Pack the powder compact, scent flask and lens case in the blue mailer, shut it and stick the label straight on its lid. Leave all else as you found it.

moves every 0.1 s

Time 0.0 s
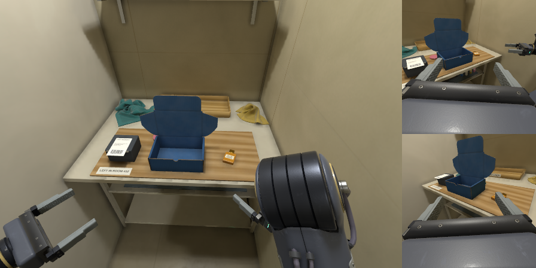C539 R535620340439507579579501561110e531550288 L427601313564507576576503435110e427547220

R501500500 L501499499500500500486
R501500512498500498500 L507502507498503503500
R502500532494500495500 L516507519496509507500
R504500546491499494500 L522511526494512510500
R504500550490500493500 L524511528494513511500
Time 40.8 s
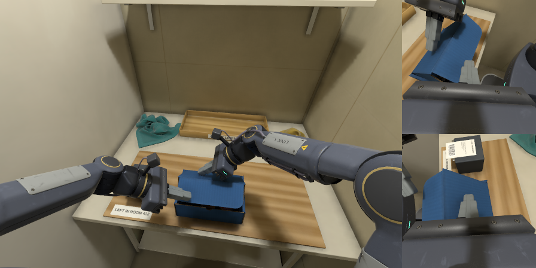C539 R498621354432572513518500598000e561542282 L491616327581558513515501401000e420537260

hold
L500499499500500500500
hold
hold
R500501497 L500508501
R500502497 L501516504
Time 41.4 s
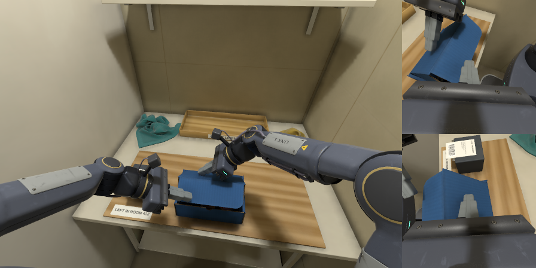C539 R498621354432572513518500598000e561542282 L491617327581557512515500401000e421537261

L501516505
L501513505
R500501498 L501512506
R500501498 L502513509
R500501497 L502513511
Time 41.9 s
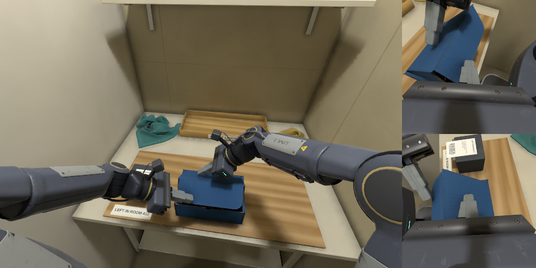C539 R498622354432572513518500598000e561542282 L491624331581557512515500401000e429534273

R500502497 L502512511
R500504496 L502511509
R500506495 L501511507
R500508494 L501511502e513500516
R499510493 L500511499
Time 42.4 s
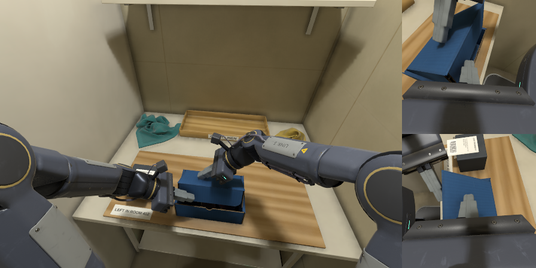C539 R498624352432572513518500598000e561542282 L492631336581557512515500401000e436534284

R499511493 L500508497
R500512493 L499503495
R500511494 L497497491
R500510496 L493490487
R500512496 L485482488
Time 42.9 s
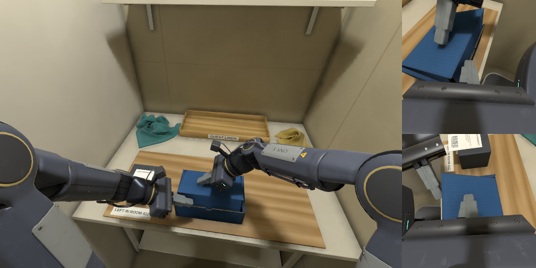C539 R497629349432572513518500598000e562543282 L490633332581558512515500401000e435534282

R500514496 L479476491
R500515497 L477475496
R500514498 L479478498
R500513499 L487487500
R501510499 L496495499
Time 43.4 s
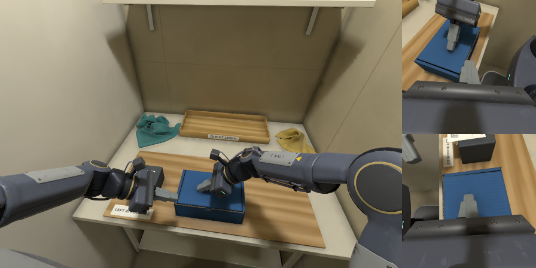C539 R497636348432572512518500598000e562545286 L480622330581557513515500401000e424536265

hold
R501502499
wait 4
L502500499
hold
hold
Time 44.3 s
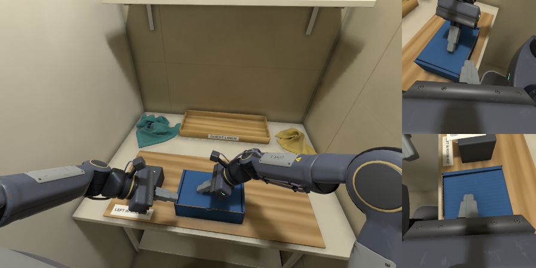C539 R497638348431572513518500598000e563545286 L480622330581558512515500401000e424535266

hold
R504490499500501499500 L487507503506500506540
R508478499500502499500 L474515507512501511500
R513473499500503500500 L469517508514501513500
R520476499500505500500 L469518509514501514500
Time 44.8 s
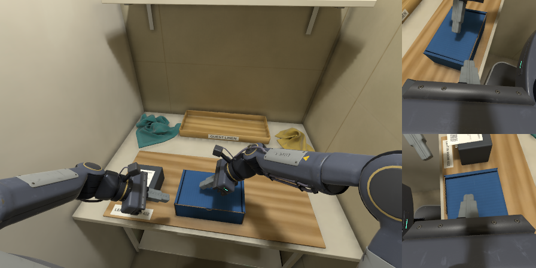C539 R500631348432572514520500598000e564542281 L471627333573565520513515402006e423536263

R524479499500505500500 L470517509514501515500
R525480499500505500500 L469516509514501515500
R525481499500505500500 L469515509513500515500
R526482499500505500500 L468514508513500515500
R526483499500505500500 L469512508513501514500
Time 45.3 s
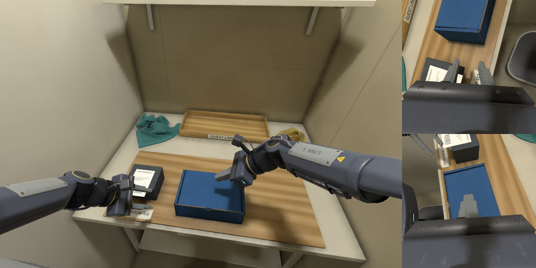C539 R513620348434572521530500595000e569538271 L454636338554575537504542409040e422536261

R526483498500505500500 L469511508513501514500
R526483498500505500500 L470510508513501515500e495502496
R525483498500505500500 L471509507512500515500e492504495
R518487498500504500500 L479506505509500511500e494503496
R511493499 L487503503505500507500e496502498
